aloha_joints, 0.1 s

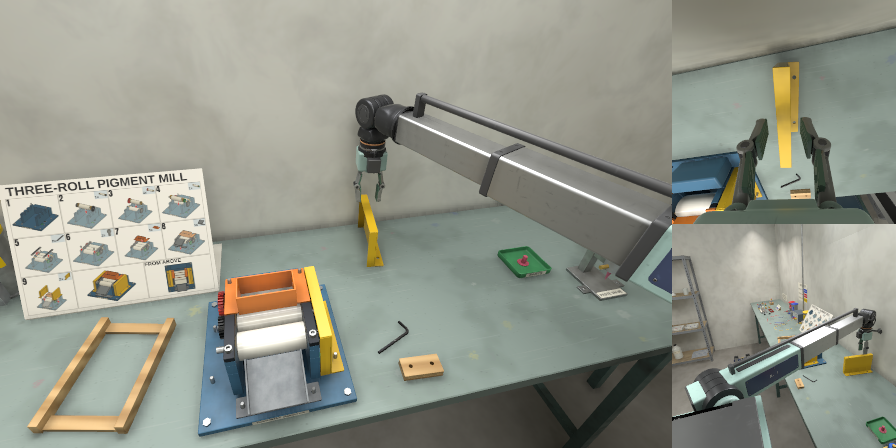R joints 67 92 207 207 0 -92 31, 395 -803 157, 0 0 -100, -99 14 0, 42. Torso joints 715. Base. Camera 666 -21 648, -19 -79 -58, -98 22 1
[1.165, 1.605, 0.207, 0.207, 0.002, -1.603, 0.543, 0.43, 0.715, 0.000, 0.000, 0.000]

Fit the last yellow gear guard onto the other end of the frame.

[1.164, 1.581, 0.207, 0.207, 0.002, -1.579, 0.543, 0.43, 0.715, 0.000, 0.000, 0.000]
